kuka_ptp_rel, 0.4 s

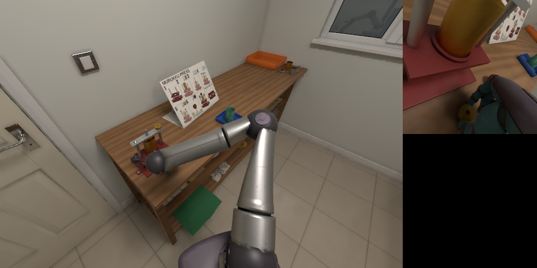R joints 27 63 82 117 -103 85 115, 478 162 16, 0 0 -100, 92 -38 0, 14, tips 15 27 125, 15 69 125, 6 43 74, -10 40 66, -22 39 59. Torso joints 620. Base. Camera 22 132 650, 70 -19 -68, -26 -97 0

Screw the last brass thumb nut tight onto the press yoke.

PTP_REL {A1 0.11, A2 -0.17, A3 0.22, A4 -0.01, A5 0.23, A6 0.05, A7 -0.14}
GRIP(0.0)
SET_thumb({thumb_x 1.4, thumb_y 13.6, thumb_z -3.9})
SET_index({index_x 2.4, index_y -10.1, index_z -3.0})
SET_middle({middle_x 0.1, middle_y -0.1, middle_z -2.7})
SET_ring({ring_x 0.0, ring_y 0.4, ring_z -2.0})
SET_little({little_x 0.8, little_y 1.0, little_z -2.0})
